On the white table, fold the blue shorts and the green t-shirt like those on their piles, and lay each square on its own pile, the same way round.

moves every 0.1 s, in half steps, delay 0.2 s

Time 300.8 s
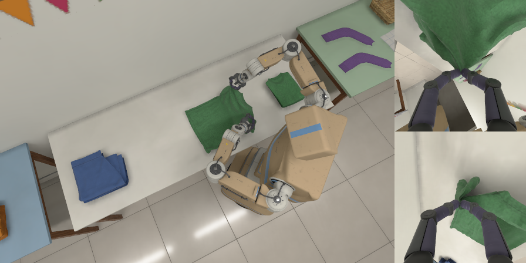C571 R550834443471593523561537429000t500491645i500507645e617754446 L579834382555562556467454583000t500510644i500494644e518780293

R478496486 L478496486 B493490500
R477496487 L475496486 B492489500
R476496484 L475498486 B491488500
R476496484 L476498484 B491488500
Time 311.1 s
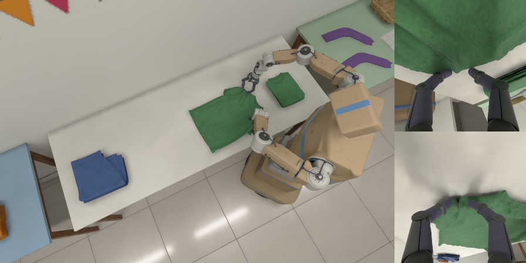C571 R580872457471594483562505422032t500475646i500524646e651783461 L608872396540588524496476597032t500524646i500476647e576782330

R508464499 L506464500
R510450501 L508452499
R511446502 L511448499
R516456490501498498500t500496500i500504500 L502456489497494500500t500504500i500496500
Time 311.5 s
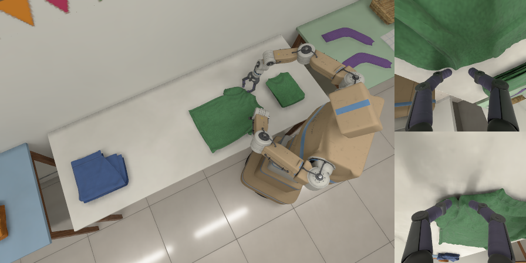C571 R580869457471594483562505422032t500475646i500524646e652782462 L609869397540588524496476597032t500524646i500476647e575780330

R528472474504492495500 L487474467492482503500
R536484462505490494500 L477484450489474506500
R537488458507490492500 L474486445489472506500
R539486459505490491500 L475488443488472505500
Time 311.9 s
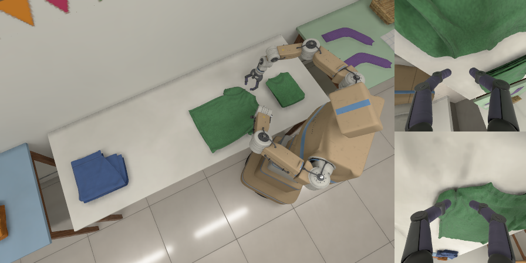C571 R584860455472595483564505423037t500473646i500527646e656776466 L608860394537590524490478597037t500527646i500473647e572775327

R539486459505488491500 L475490446488472505500
R537488461505488494500e500484500 L475488446488474505500e481478470
R539488459505490494500 L474488445486474507500e485480471
R539486459507490492500 L474488445486472507500e487484470
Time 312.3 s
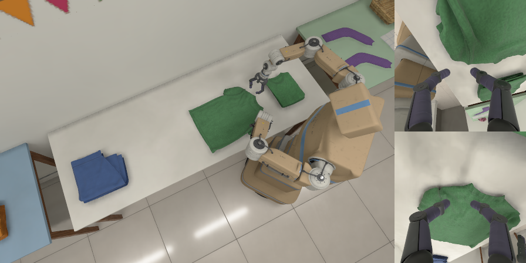C571 R592858447478597486570505429040t500471646i500528646e658774467 L602858383528593523470486594040t500528646i500472647e566772318

R537486458505490491500 L474488445488472508500
R537488458505490491500 L474488445489472506500
R537488458507488492500 L475488446488472505500
R537486458507488492500e485480490 L475488446486472507500
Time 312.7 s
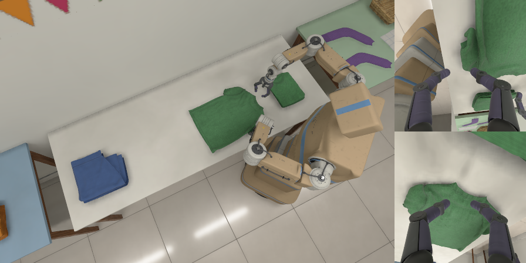C571 R600856439484598489575505434040t500471646i500528646e658771467 L596856371519596520451492587040t500528646i500472647e563768311

R539486459505490491500 L475488446486474507500
R539488459505490491500e479466484 L475488446486472507500
R537488458507490492500e476460482 L474486448486472507500
R537486461507490492500e476464479 L474488448489474506500
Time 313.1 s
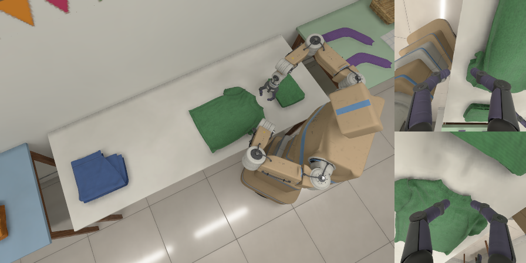C571 R608854430490599493581504441040t500471646i500528646e656768466 L590854359511598514435497575040t500528646i500472647e561765305

R539486459505490491500e474468475 L474488448489472506500
R539488459505490491500 L475488446486472507500e499476483
R539488459507488492500 L475488446486472507500e503462487
R529490470505492494500e479484479 L481490462490478505500
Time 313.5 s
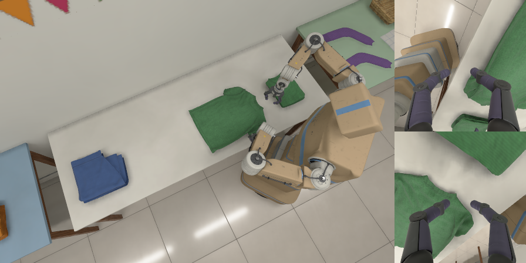C571 R617851422496600497585502447040t500471646i500528646e651760461 L584852348504600507420499560040t500528646i500472647e559762299

R516494485e489488488 L492494479
hold
hold
hold
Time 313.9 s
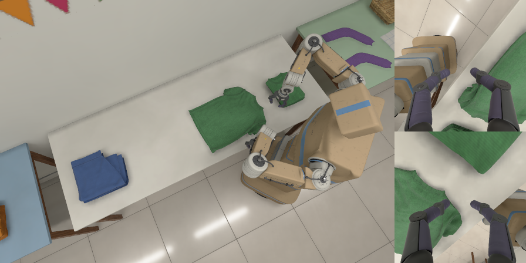C571 R622850416500600500588500452040t500471646i500528646e647756457 L580850340500600501412500547040t500528646i500472647e560756296

hold
L503498500
R502500501 L504498501
hold
hold
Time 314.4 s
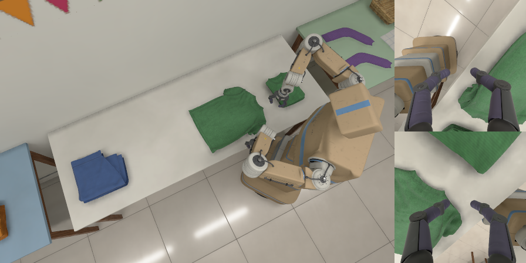C571 R622850416500600500588500452040t500471646i500528646e647756457 L580850340500600500412500547040t500528646i500472647e560756296

hold
B500502497
B502509490
B505520480
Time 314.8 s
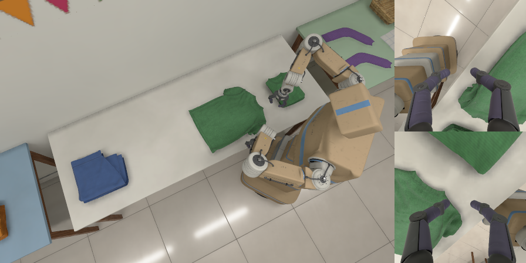C571 R622850416500600500588500452040t500471646i500528646e647757457 L580850340500600500412500547040t500528646i500472647e560756297

R498496496500498500500 B508531468
B510540458
B513548449
B515555442
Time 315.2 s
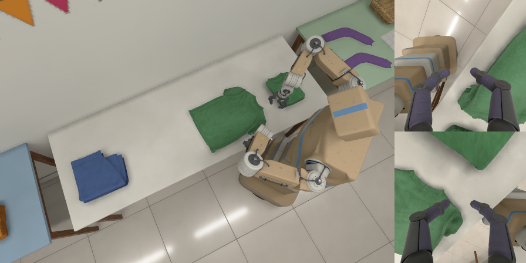C571 R622850413500600500585500448040t500471646i500528646e648757452 L575850339500600500415500552040t500528646i500472647e552756297

B517559437
B518563433
R500498497 B519565431
B519564432
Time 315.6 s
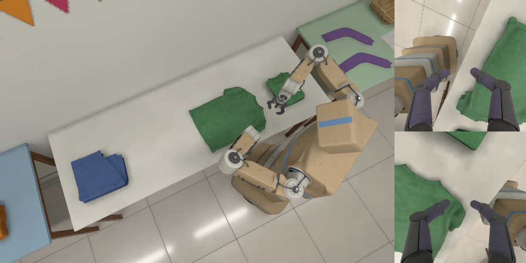C571 R617850404500600500575500434040t500471646i500528646e650757438 L559850339500600500425500566040t500528646i500472647e529756301

L501498498 B518563434
B516558439
B514553444
B513546451
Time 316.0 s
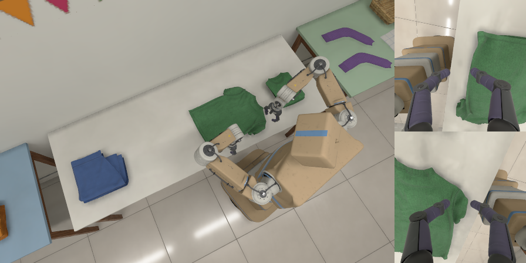C571 R610850393500600500560500420040t500471646i500528646e649757420 L539850341501600500440500580040t500528646i500472647e503756311

B510539459
B507530469
B505520479
B503509490
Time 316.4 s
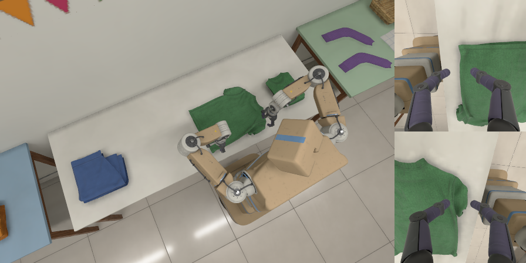C571 R603850386500600500547500412040t500471646i500528646e646757407 L525850346501600500453500588040t500528646i500472647e485756321

hold
hold
hold
hold
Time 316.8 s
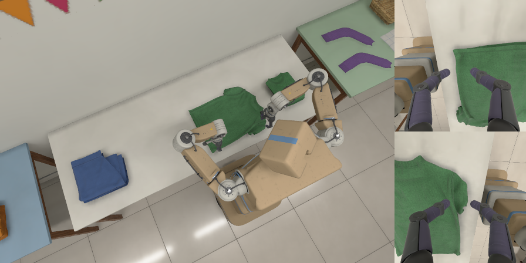C571 R601850385500600500544500410040t500471646i500528646e645757404 L522850348501600500456500590040t500528646i500472647e481756325

hold
hold
hold
R486526482t500501500i500498500 L498526493t500498500i500503500
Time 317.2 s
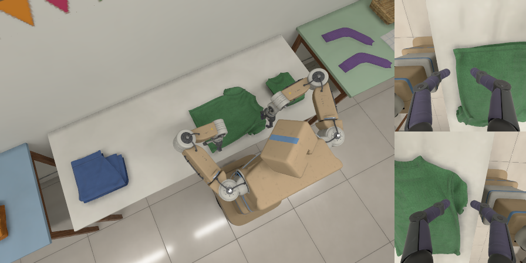C571 R601850385500600500544500410040t500471646i500528646e645757404 L522850347501600500456500590040t500528646i500472647e481756324

R471556466t500505499i500492498 L495556490t500493498i500511497
R462568461t500503499i500496499 L492568488t500497500i500506499
R465564464t500508498i500489497 L494564489502502501500t500491498i500513497
R481550476502502501500t500499501i500503501 L497550492t500503501i500495501
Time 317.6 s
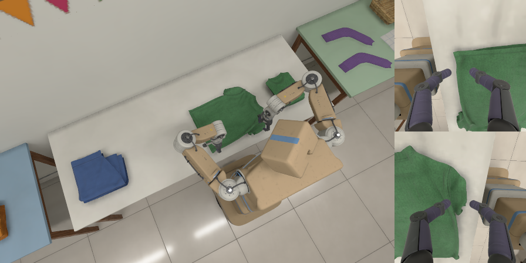C571 R597858380500600500544500410034t500474645i500525646e640761403 L521858346501600500456501590031t500525645i500477646e480761325

R497538492 L501536496i500494502
R503532497i500506502 L504530498i500492502
R503528500 L501528498
R501516498 L501516498
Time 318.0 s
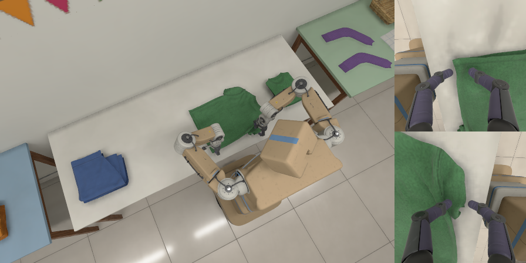C571 R594869377500600500543500410033t500475646i500524646e632771402 L521869345500600500457500590032t500525646i500476646e480770326

hold
hold
hold
hold
hold
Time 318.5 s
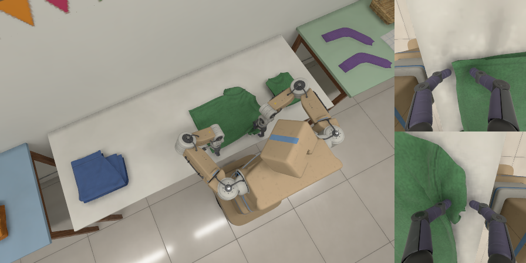C571 R594872377500600500543500410035t500474646i500526647e631775401 L521872345500600500457500590035t500527646i500474647e481773326

L500496500
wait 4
R501500498 L501500498
R501502498 L501502498
R501502498 L501504498
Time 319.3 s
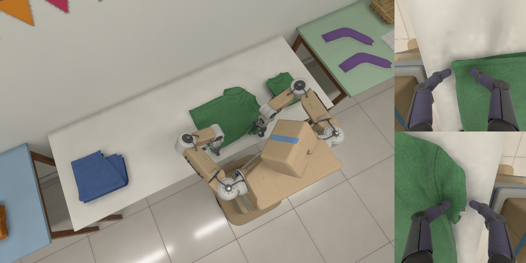C571 R594872377500600500543500410035t500474646i500526647e631775401 L521872346500600500457500590035t500527646i500474647e481773326

R501502498 L501504498
R501502498
R501502498t500499500 L501502498
R501502498 L501502498
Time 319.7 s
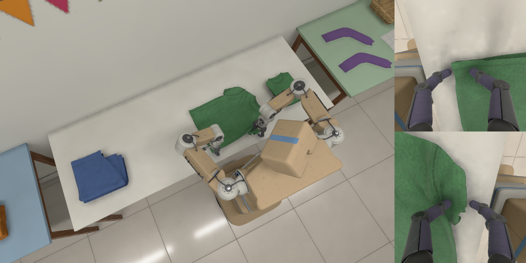C571 R594873377500600500543500410035t500474646i500526647e631775401 L521874346500600500457500590035t500527646i500474647e481774326

L501504498
R501502498
Rt500498501 Lt500501501
hold
hold
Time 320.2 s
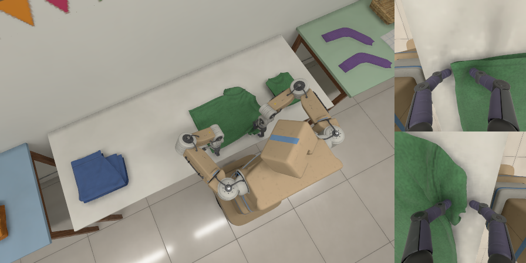C571 R594874377500600501543501410035t500474646i500526647e631776401 L521874346500600501457499590035t500526645i500474647e481775326

hold
hold
Rt500497501 L501502496
Lt500502501
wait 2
Lt500502501
hold
Rt500497501
Rt500496501
Rt500501500i500496499 Lt500498500i500504499
Rt500510498i500485496 Lt500490497i500515495
Rt500503500i500495499 Lt500497499i500505499
Rt500512497i500483495 Lt500488497i500516495
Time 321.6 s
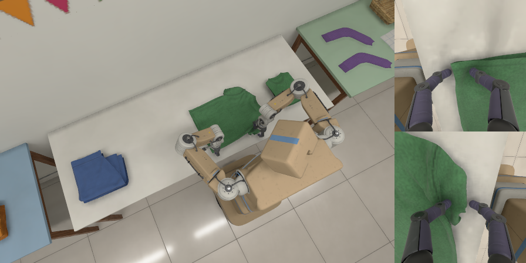C571 R594874377500600501543501410033t500474646i500524646e631776401 L521874346500600501457499590033t500526646i500476646e481774326

Rt500500501i500499501 Lt500500501i500500501
Rt500507499i500491498 Lt500493499i500510498
R503500497t500507498i500491497 L503502497t500491497i500512496
R503502497t500505499i500493498 Lt500494499i500508498
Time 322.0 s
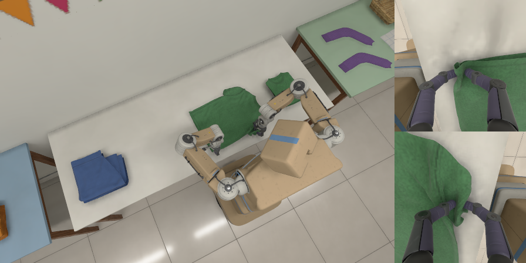C571 R593874377500600501543501410012t500483644i500512644e631776401 L521874346500600501457499590013t500517644i500487643e481775326

Rt500501501i500499501 Lt500498500i500502500
R501500498t500498502i500503503 Lt500501502i500497502
Ri500503502 Lt500502502i500496502
R501502498i500503502 L501502498t500503502i500496502
Rt500498502 Lt500503502i500496502
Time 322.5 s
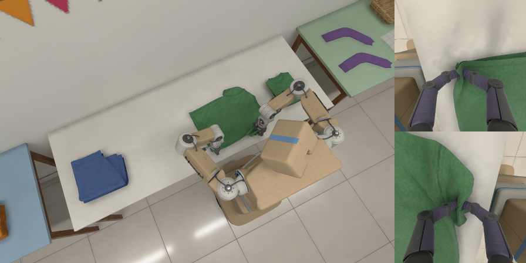C571 R594874377500600500543501410004t500488643i500509644e631776401 L521875346500600500457500590002t500512643i500493643e481775326

Rt500497502i500502501 Lt500504502i500497502
Ri500502501 Li500497501
Rt500496502i500503501 Lt500505502i500497501
R501502498t500495502i500505501 Lt500506503i500495502
Rt500494502
Lt500507504i500494502
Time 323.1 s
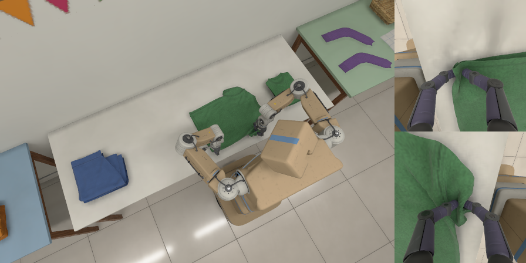C571 R594874377500600501543501410008t500488644i500513646e631776401 L521874346500600500457499590007t500512643i500488645e481775326

Rt500493503i500502500 L500502497t500507504i500494502
Rt500499501i500494498 Lt500502501i500504499
Rt500509497i500480491 Lt500491497i500519492
Rt500517492i500469483 L500502500t500483491i500532483
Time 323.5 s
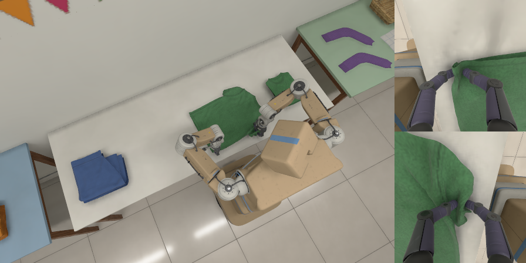C571 R594874377500600500543501410013t500487644i500516647e631776401 L521874345500600501457500590012t500513645i500484646e481775326

R501500498t500519491i500470483 Lt500481490i500530482
Li500527484
R503500497 L501502496
R503502497
hold
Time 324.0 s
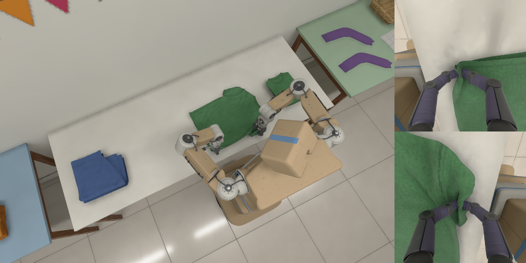C571 R594874377500600500543500410000t500491643i500508644e631776401 L521875346500600500457500590000t500509643i500493644e481775326

R501502498
hold
hold
L503502497
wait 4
R504496495 L501496496
R504492493 L502492494498498499500
R504488493498500499500t500517491 L502486494
R505486491i500472483 L502484494
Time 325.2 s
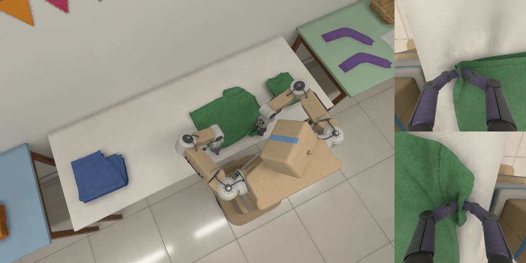C571 R594874377500600500543500410000t500491643i500508644e631776401 L521874345500600500457500590000t500509643i500493644e481775326

R509488487 L505488488
R513494479 L509494484
R514496478t500518491 L512496481
R516498476 L510496480
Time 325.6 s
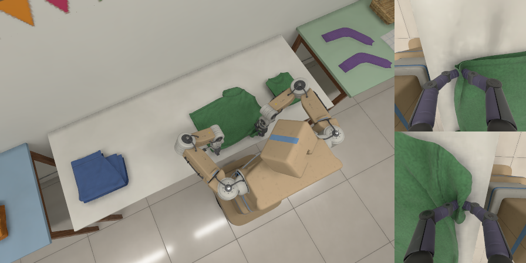C571 R595872374500600500543500410000t500491643i500508644e632775401 L521872344500600500456500590000t500509643i500493644e480774326

R516498476 L510498480497500500500
R514498475 L510498480
R514496475 L511496478
R514496478 L510496480
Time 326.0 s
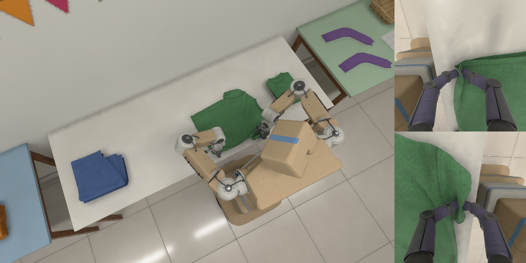C571 R598872370500600500543500410000t500491643i500508644e631775401 L523872340500600499456501590000t500509643i500493644e480774326

R514498478 L510498480
R514498475 L510498480
R514498475 L510496480
R514496478 L510496480
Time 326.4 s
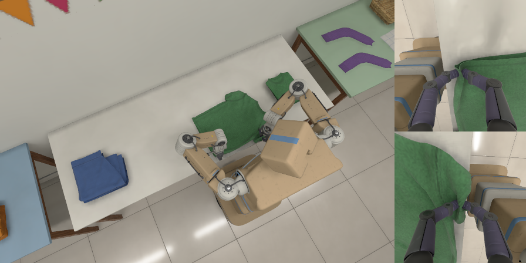C571 R601872365500600500543500410000t500491643i500508644e630776401 L525872336500600499456501590000t500509643i500493644e481775326

R514496478 L511498478
R514498478 L512498481
R509498484
hold
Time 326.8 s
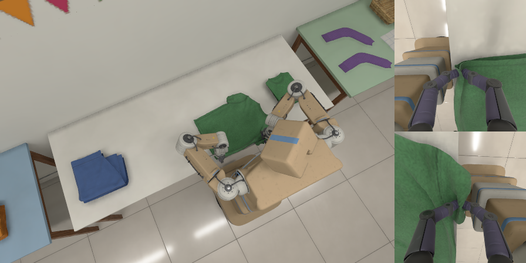C571 R604871360500600500543500410000t500491643i500508644e628777400 L527872331500600499456501590000t500509643i500493644e482775327

hold
hold
hold
R498482506498500499500 L500490500
R494468513496500499500 L497482503498502499500
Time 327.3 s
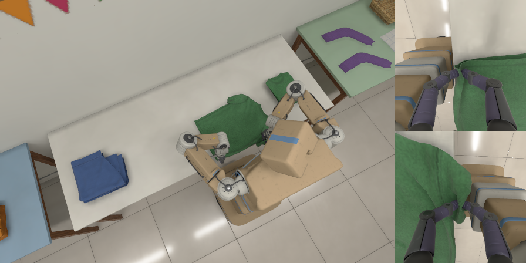C571 R604871359500600500543500410000t500491643i500508644e627778400 L528872331500600499456501590000t500509643i500493644e482776327

R493462517494500498500 L496480507497502497500
R491462516494500498500 L498482509494500498500
R488464519496500499500 L498482509494500498500
R489468522494500498500 L495484509496500499500
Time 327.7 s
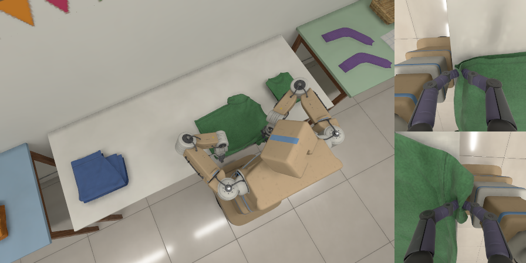C571 R603865362502600497543496410000t500491643i500508644e630773401 L527869332502600497457503590000t500509643i500493644e481773326

R489468525494500498500 L494484510496500499500
R487468526494500498500e516468503 L495484512494500498500
R485474526494500498500 L495486512495500496500
R483480528496500499500 L494490513495500496500
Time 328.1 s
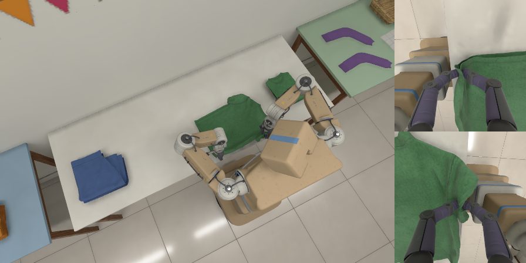C571 R600858367503600492543492410000t500491643i500508644e634767402 L526866334503600493457508590000t500509643i500493644e480771325

R485480529497500497500 L494490513494500498500
R485482529495500496500 L494490513494500498500
R485488529494500498500 L492492512496500499500
R484494531496500499500 L491494513496500499500
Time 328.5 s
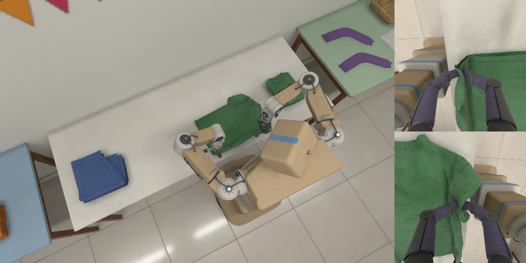C571 R596854374505599489543488411000t500491643i500508644e636762402 L524864337506599489457513590000t500509643i500493644e479769324

R484496534496500499500 L492496515496500499500
R484498531494500498500 L492498515494500498500
R484504531 L492500515494500498500
R484510531497500497500 L492502515494500498500
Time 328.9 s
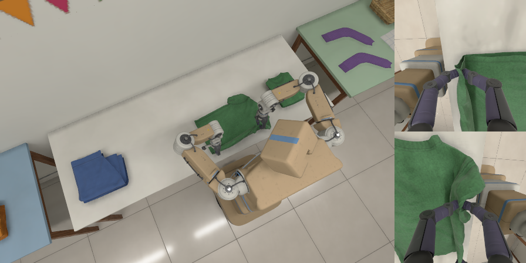C571 R593853381507599484543483411000t500491643i500508644e635761402 L522863341507599485457516589000t500509643i500493644e479768325

R485512529495500496500 L494504513t500483491
R486514528494500498500 L492504512497500497500
R487518526496500499500 L494506510494500498500
R487522523496500499500 L495508512494500498500
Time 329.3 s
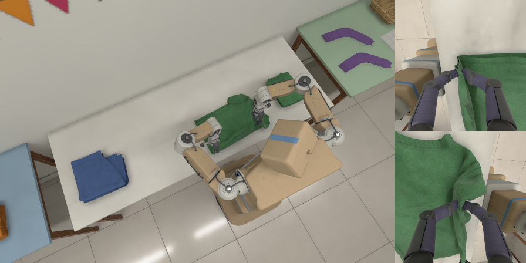C571 R589856388510598480542478412000t500491643i500508644e631763401 L520864344509598481458521588000t500509643i500493644e480769326

R487524523496500499500 L495510512496500499500
R487526523496500499500 L496510510496500499500
R489528522497500497500 L496510507494500498500
R491532516497500497500 L496512507495500496500
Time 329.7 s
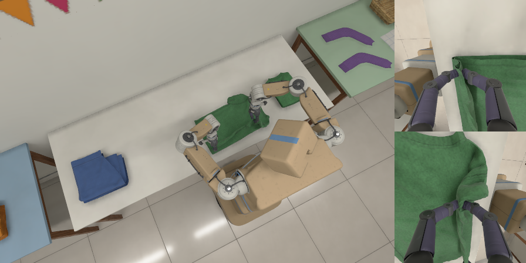C571 R586861393511597476542474413000t500491643i500508644e626766399 L519866347511597477458525587000t500509643i500493644e482770327

R492534515496500499500 L496512507497500497500
R494530513496500499500 L498512506496500499500
R498516509498500499500 L500506503
hold
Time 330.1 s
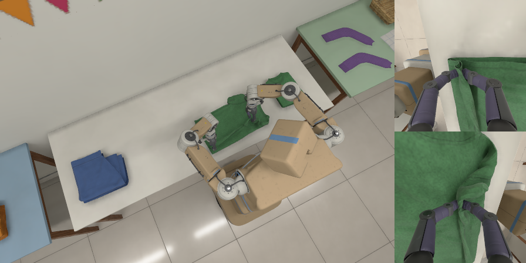C571 R583868398513595473542470414000t500491643i500508644e618773395 L518870349513596474459529586000t500509643i500493644e484772329

R503498497
hold
hold
hold
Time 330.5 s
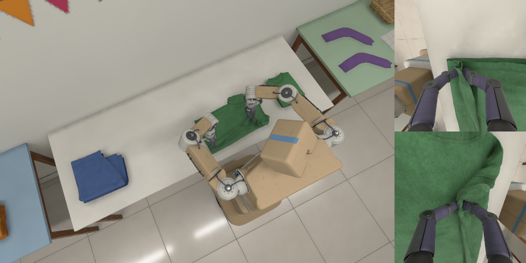C571 R583870398513595472541469414000t500491643i500508644e615775393 L518870349513595473459530586000t500509643i500493644e485773330

hold
R505496497
hold
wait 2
R501496498502500501500t500514493i500475486 Lt500486493i500524486
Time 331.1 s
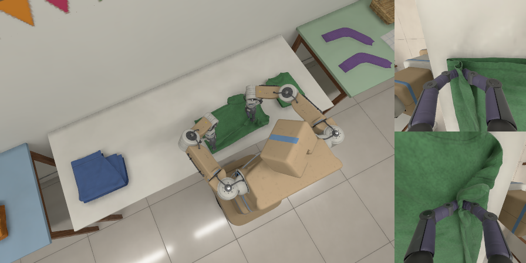C571 R583870398513595472542469414000t500491643i500508644e616775394 L518870349513595473459530586000t500509643i500493644e485773330

R501496498503500503500t500500499i500493496 L500496500504500501500t500500499i500506496
R503496500504500501500t500484502i500515501 L500496500506500502500t500516503i500484502
R504496498504500501500t500478503i500523503 Lt500522503i500476503
R503496497506500502500t500477503i500527503 L501496498504500501500t500522503i500473503
R501496498506500502500t500488501i500516502 L500496500506500502500t500511501i500484502
